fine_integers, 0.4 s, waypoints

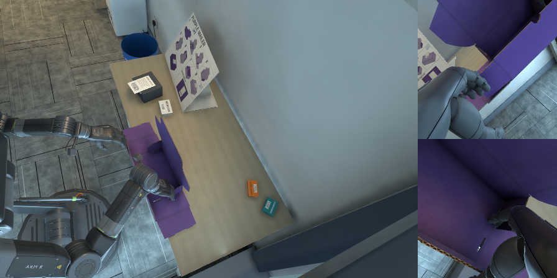R 492 -102 817, -33 -15 -93, 93 10 -35, 96, tips 16 -8 123, 21 104 125, 4 106 125, -13 107 121, -28 104 102. L 366 162 822, 25 -3 -97, -96 10 -25, 64, tips 15 -7 124, 21 -86 125, 4 -86 125, -12 -87 121, -27 -89 109. Base. Camera 460 -434 1862, 27 44 -86, 94 -30 14
49229,-10167,81676,-19408,-22177,5116,9600,1583,-842,12257,2138,10444,12468,392,10644,12519,-1264,10709,12149,-2793,10416,10233,36550,16225,82241,-19772,22031,-2765,6415,1475,-704,12407,2103,-8599,12504,416,-8637,12516,-1241,-8671,12144,-2738,-8891,10909,0,0,0

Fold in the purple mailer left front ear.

48761,-10406,80335,-19248,-21932,5629,9600,1484,-1130,12310,2151,10561,12422,-698,12739,11914,-661,10237,12268,-2794,10479,10225,41738,15486,82298,-20338,22231,-2013,6408,1482,-710,12409,2100,-8617,12504,415,-8662,12518,-1236,-8632,12135,-2739,-8888,10910,0,1,-3
